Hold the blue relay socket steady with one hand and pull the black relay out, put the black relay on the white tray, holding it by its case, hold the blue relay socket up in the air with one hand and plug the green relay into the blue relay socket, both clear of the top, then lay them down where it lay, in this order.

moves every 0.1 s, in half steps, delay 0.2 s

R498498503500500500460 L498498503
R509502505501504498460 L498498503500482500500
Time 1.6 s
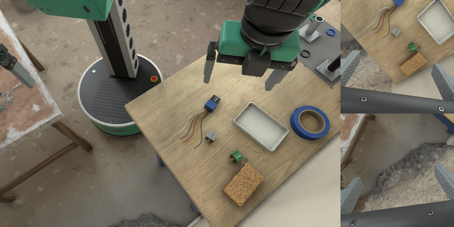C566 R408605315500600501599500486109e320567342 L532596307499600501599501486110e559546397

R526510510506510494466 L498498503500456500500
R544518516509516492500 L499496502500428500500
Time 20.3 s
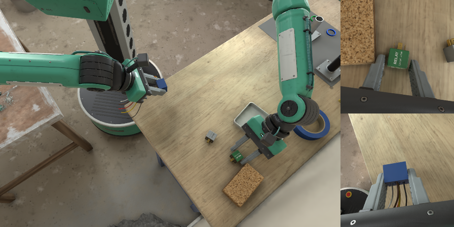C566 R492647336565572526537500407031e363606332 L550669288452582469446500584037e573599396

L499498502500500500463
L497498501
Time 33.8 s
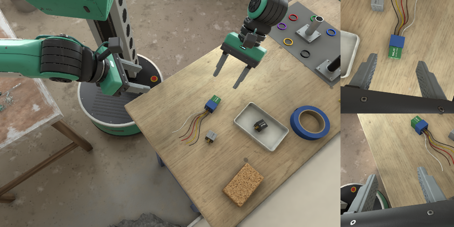C566 R480629331565572526537500407060e353597331 L541645340467584457421500561060e562568452

hold
hold
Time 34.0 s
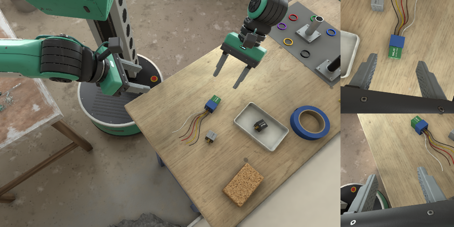C566 R480629331565572526537500407060e353597331 L541645340467584457421500561060e562568452

done
